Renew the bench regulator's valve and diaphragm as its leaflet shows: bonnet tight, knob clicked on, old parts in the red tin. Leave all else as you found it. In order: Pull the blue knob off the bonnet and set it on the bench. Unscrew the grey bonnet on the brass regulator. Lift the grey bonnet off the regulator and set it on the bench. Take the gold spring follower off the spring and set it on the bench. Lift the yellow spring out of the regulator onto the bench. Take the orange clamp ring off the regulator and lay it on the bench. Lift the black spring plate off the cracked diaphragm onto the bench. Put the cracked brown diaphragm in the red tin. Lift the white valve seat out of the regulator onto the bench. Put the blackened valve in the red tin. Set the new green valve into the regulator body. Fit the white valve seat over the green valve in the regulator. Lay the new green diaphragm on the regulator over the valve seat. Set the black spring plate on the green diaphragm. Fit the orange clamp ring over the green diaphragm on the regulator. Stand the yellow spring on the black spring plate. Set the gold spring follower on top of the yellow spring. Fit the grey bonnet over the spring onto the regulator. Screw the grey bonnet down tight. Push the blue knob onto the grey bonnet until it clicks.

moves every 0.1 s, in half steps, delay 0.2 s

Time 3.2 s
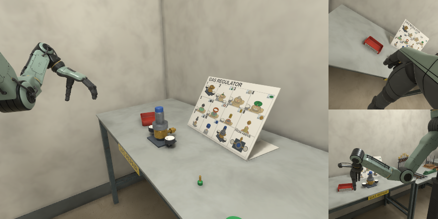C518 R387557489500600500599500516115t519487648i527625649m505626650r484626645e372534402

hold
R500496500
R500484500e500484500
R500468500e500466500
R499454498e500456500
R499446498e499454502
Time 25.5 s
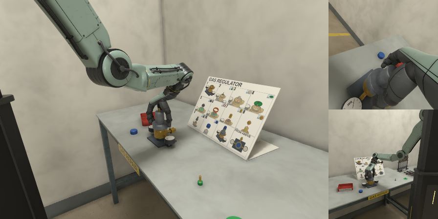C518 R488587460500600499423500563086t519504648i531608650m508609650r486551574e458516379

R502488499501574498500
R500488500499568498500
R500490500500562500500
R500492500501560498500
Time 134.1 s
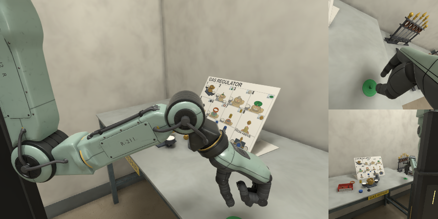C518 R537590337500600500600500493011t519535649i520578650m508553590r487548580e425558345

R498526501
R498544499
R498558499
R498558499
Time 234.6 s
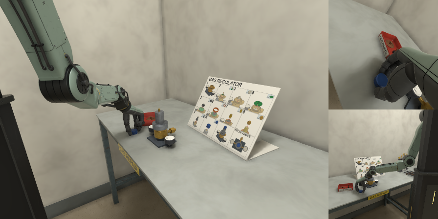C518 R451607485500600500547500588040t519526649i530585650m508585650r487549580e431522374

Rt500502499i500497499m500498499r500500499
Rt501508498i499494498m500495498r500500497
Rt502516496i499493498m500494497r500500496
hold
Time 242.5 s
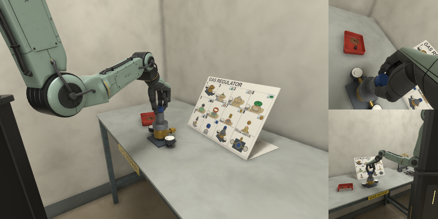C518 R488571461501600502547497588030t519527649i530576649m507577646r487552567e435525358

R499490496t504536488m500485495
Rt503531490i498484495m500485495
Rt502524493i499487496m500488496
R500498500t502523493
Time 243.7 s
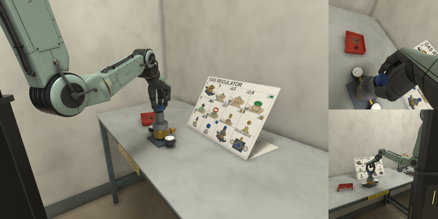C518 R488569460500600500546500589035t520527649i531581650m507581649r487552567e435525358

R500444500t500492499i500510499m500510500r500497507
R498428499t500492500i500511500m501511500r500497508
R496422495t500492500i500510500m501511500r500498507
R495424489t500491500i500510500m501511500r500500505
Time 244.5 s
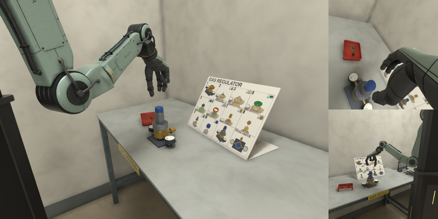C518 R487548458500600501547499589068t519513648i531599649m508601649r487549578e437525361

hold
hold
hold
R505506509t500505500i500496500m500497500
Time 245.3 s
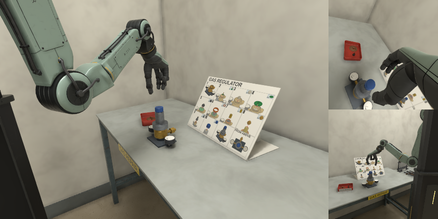C518 R487546457500600500546500589066t519514648i531598650m508599649r487548579e437525361

R502574506t500508500i500496500m500496500r500500499
R500564500t500501500i500499500m500499500r500500501
R499550498t500506500i500496500m500497500r499500500
R500534500t500498500i500501500m500499500r500500501
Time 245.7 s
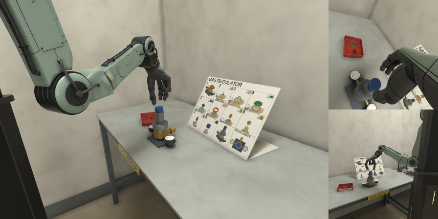C518 R488561460500600500546500589058t520518649i531595650m508595649r487548579e436525360

R500522500i500501500
Ri500501500
R499502498
hold
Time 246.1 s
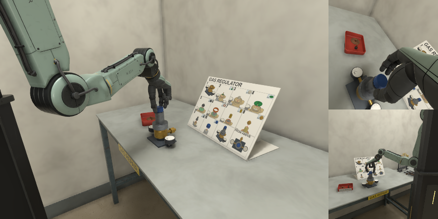C518 R489569460500600500546500589054t520520649i531593650m508593649r487548580e435525358

R500500500
Rt500502500i500498500m500499500
Rt500505500i500494500m500495500
Rt500509500i500491500m500492500
Rt500511500i500490500m500490500
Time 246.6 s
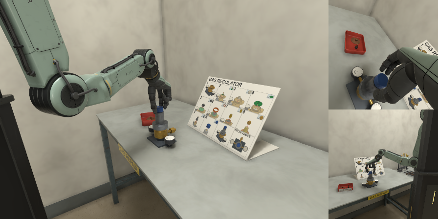C518 R488569460500600500546500589054t520520649i531592650m508593649r487548580e435525358

Rt500511500i500494500m500490500
Rt499500500i500494500m500496500
Rt500497500
Rt502518495i499491497m500493497r500500498
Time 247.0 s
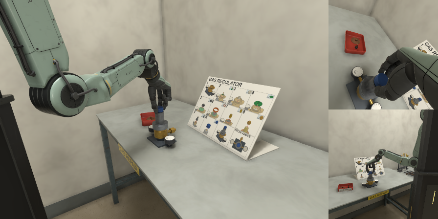C518 R488569460500600500546500589034t519529649i531582650m508582650r487548580e435525358

Rt504538488i498484495m499484494r500500496
Rt505541485i497483494m499483493
Rt504537487m499485494r500500496
R502492501t504537487m500484494r500500497
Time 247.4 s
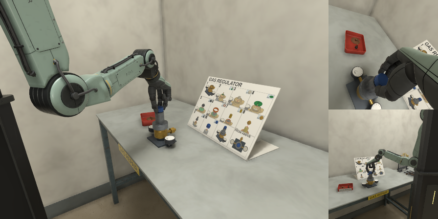C518 R488569460500600500546500589031t519530648i531579650m508580649r487548577e435525358

R502484501t504538486i498482494r500500497
R501478502t504540485i498481494m500483493r500500497
R500478500t504542483i498480493m499482492r500501497
R501486502t504541484m499482493r500501497
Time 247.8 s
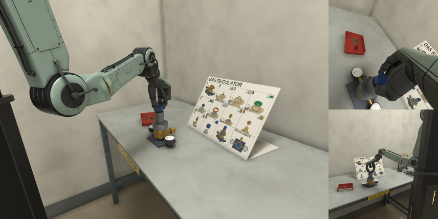C518 R488568460500600500546500589030t520530648i530580650m508580649r487548574e435525358

Rt504538486i497482494m499483493r500501497
R500508500t504536487m500484494
R499516498t504534488i497484495m500485494r500501498
R499518498t504533489m500486494r500502499
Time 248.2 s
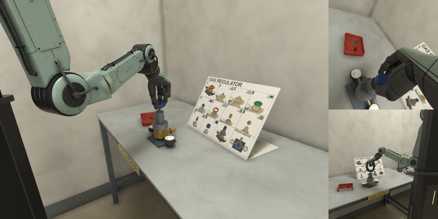C518 R489565460500600500546500589030t519531648i531580650m507580649r487550569e435525359

R499518498t503532490i498485496
R500524500t503531490m499487495r499501499
R503522503
R502516501t503530490
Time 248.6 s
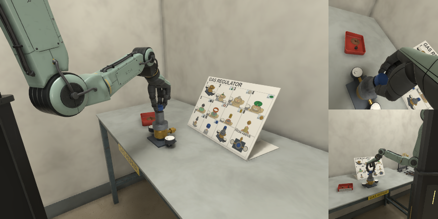C518 R488569460500600500546500589030t519531648i531580650m508580649r487552568e435525358

R502522499
R502530499t504535488i498484495m500486495
R502536499t504540485i498482494m500484494
R500538500t505545482i497480493m500482493
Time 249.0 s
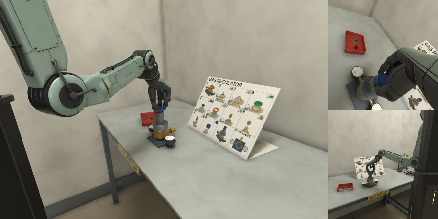C518 R488570460500600501546499589030t519530648i531579650m507579648r486552567e435525358

R499540498t506548480i497480493m500482493
Ri497480493
R499538498
R499530498
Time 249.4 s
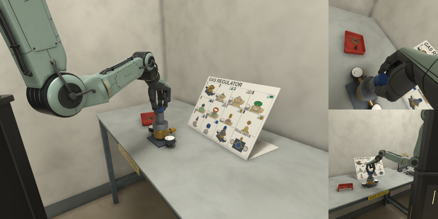C518 R489571460501600502546497588030t519529648i531577649m507578647r486552567e435525358

R499522498t505545482i496482494m500484495
R499514498t505543483i496483494
R499508498t504540485i497484495m500485496
R500506500t504538486i498484495m499486495
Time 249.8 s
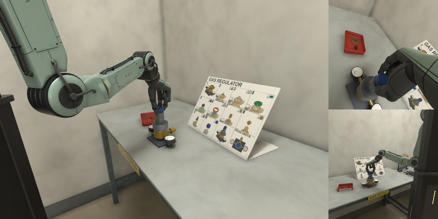C518 R489570460501600502547498588030t519529648i531578649m508578647r486552567e435525358

Rt504537487i498485495m499486495
Rt504535488m500487496
Rt504534489i497486496m500488496
Rt503533489
R500502500
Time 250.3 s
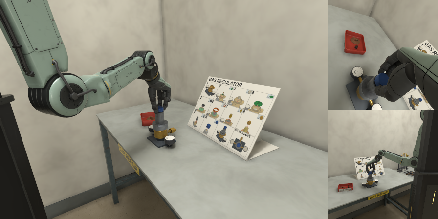C518 R489570460501600501546499589030t519529648i531578649m508579648r486552567e435525358

R500496500
R502496499t503534488i498484495m500487495
Rt503536488i498483495m500485495
hold
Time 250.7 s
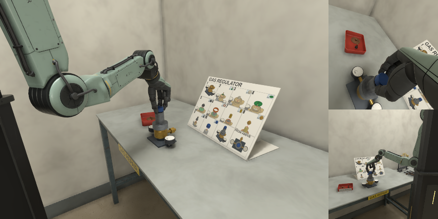C518 R488570460500600500546500589030t520530648i531579650m507579648r486552567e435525358

hold
R501496502t503534488
R501494502t503533489i497484495m499486494
hold
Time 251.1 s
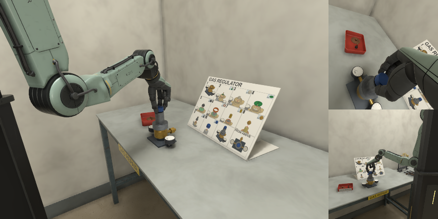C518 R488570460500600500546500589030t520530648i531579650m508579649r486552567e435525358

Rt503531490i498485495m500487495
hold
hold
R500488500t503533489
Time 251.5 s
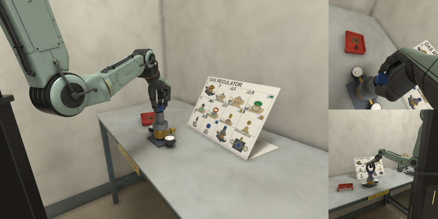C518 R488569460500600500546500589030t520530648i531579650m507579648r486552567e435525358

R500480500
R500486500
hold
R500508500m499486494
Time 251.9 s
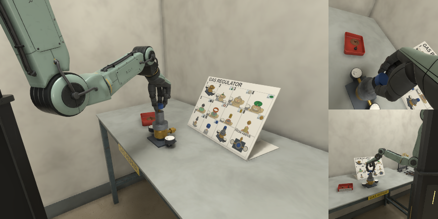C518 R489566460500600500546500589030t520530648i532579650m508579648r486552567e435525358

R500514500
R499516498
R499516498
R500516500t503535488i497484495m500485494
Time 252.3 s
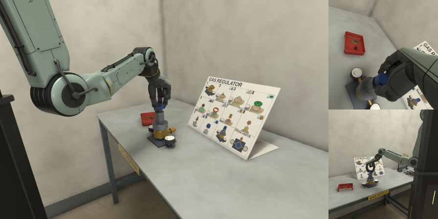C518 R489567460500600500546500589030t520530648i531579649m507579648r486552567e435525358

R501508502
hold
hold
hold
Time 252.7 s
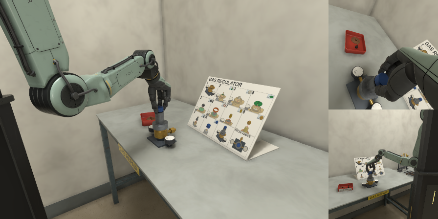C518 R488570460500600500546500589030t520530648i531579649m507579648r486552567e435525358

Rt501519496i499491498m500492498
Rt500501500i500500501m500499500
Rt500499500i500501500m500501500
hold
Rt500500499i500501499m500501499
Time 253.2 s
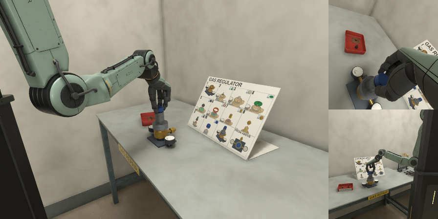C518 R488570460500600500546500589033t519528649i531580650m507579649r486552567e435525358

Ri500501500m500501500
Rt500496499i500505500m500505500r500500501
Rt500493500i500509500m500510501r500498506
hold
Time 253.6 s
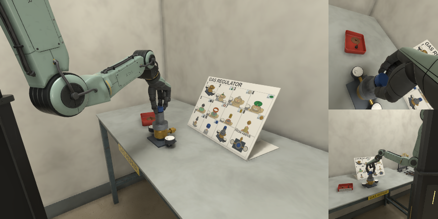C518 R488570460500600500546500589036t519526648i531581650m507581648r486552567e435525358

Rt500498501m501505501r501499506
Rm501501501r501499506
Rr500499506
R500494500t500501500i499500500r500499504
